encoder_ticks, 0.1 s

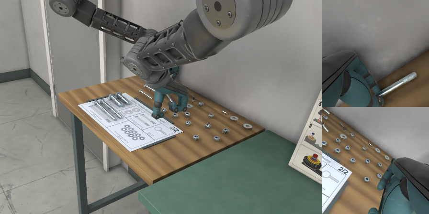R joints 11 74 -88 136 -27 -64 100, 213 -236 128, 0 0 -100, 100 3 0, 22, tips 16 21 106, 17 73 108, 6 43 74, -10 40 66. L joints 23 26 -54 72 0 -42 60, 557 184 16, 5 0 -100, -100 -4 -5, 0, tips 15 -36 125, 16 -57 125, 6 -43 74, -10 -40 66. Torso joints 531. Base. Camera -296 -847 568, 55 70 -46, 80 -59 5
2176,2889,1045,3601,1746,1320,3189,22,16,21,106,17,73,108,6,43,74,-10,40,66,2305,2343,1439,2865,2047,1565,2728,0,15,-36,125,16,-57,125,6,-43,74,-10,-40,66,531,0,0,2048

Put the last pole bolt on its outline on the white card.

2176,2890,1045,3601,1746,1320,3188,23,16,21,106,16,73,108,6,43,75,-10,40,66,2305,2343,1439,2863,2045,1567,2729,0,16,-47,121,18,-46,122,7,-43,71,-10,-40,63,531,0,0,2048
